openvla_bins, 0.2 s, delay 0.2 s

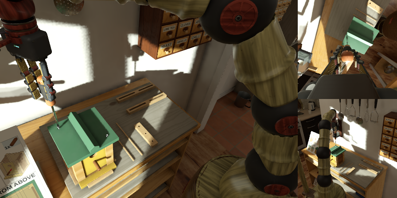R -293 -20 541, -9 74 66, 91 33 -24, 30. Base. Camera 739, 10 -73 -67

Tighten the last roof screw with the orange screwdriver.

127 128 128 121 188 183 0 128 128 128
